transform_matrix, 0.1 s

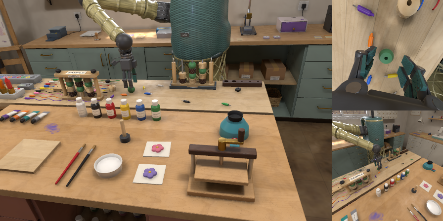R 688 -133 896, 1 0 -100, -96 -27 -1, 63. Base. Camera 1735 662 1467, -75 -42 -51, -44 89 -7
matrix: 0.269 -0.963 0.006 0.688 -0.963 -0.269 -0.002 -0.133 0.003 -0.005 -1.000 0.896; gripper: 0.063
base: 0.000 0.000 0.000

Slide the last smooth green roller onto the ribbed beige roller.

matrix: 0.269 -0.963 0.006 0.688 -0.963 -0.269 -0.002 -0.134 0.004 -0.005 -1.000 0.889
